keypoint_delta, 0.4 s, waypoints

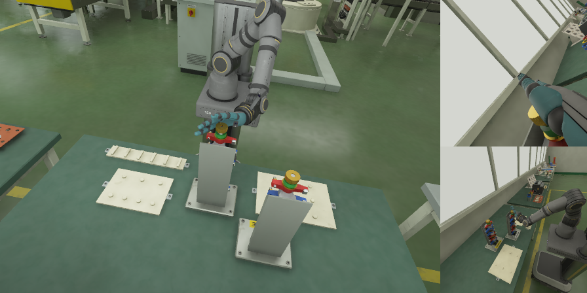R 67 396 492, 6 0 -100, -100 0 -6, 25, tips 46 87 63, 22 121 81, 4 129 86. Base. Camera 721, 7 66 75, 100 -10 0

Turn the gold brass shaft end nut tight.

R552500533507500501498500500i500499501m500500499
